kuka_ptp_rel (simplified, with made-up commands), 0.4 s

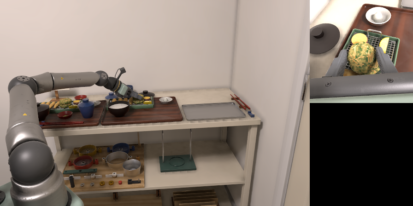R joints -76 71 -78 84 41 29 36, 696 284 877, 77 -30 -56, -36 -93 0, 54. Torso joints 382. Base. Camera -138 -672 1333, 66 65 -37, 69 -72 -4

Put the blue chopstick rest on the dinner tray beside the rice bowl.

PTP_REL {A1 -0.15, A2 -0.28, A3 -0.35, A4 -0.12, A5 -0.27, A6 0.42, A7 0.11}
GRIP(66.8)
